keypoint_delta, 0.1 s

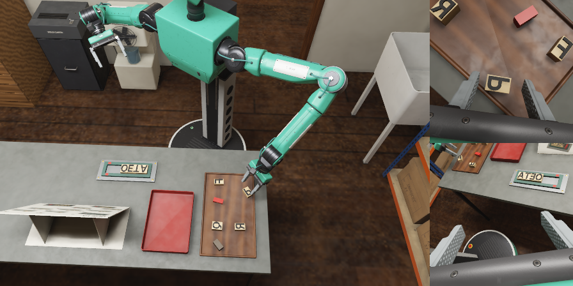R -463 1019 1147, 43 65 -63, -88 15 -44, 110. L 159 1322 657, -41 88 -25, -51 0 86, 62. Base. Camera 1405, 0 83 56, 100 0 0

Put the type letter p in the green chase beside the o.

R500500500500500500500500500 L501509500 B500500500
